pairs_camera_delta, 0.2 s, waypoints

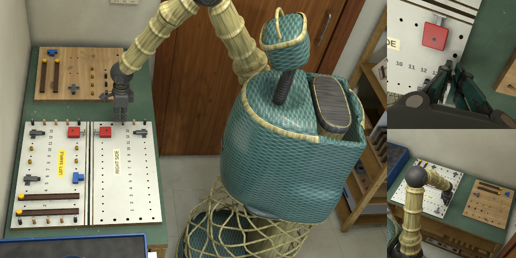R -299 -51 1943, -14 68 72, -14 -73 67, 8. Base. Camera 1472, 14 -68 -72

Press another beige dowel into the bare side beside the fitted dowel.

position x=-2 y=+3 z=+3 grip=-8 | base forward=+0 left=+0 turn_left=+0.0
